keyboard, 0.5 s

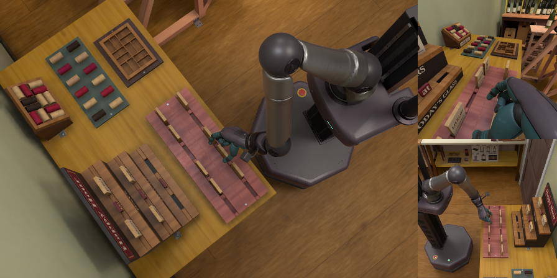R 30 1368 233, -46 82 -36, -62 0 79, 41, tips 15 8 124, 15 85 126, 6 43 74, -10 40 66, -21 40 59. Base. Camera 1465, 0 98 20, 100 0 0

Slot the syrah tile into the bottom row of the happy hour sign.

> d9 f8 w2 x1 little 0 -1 0
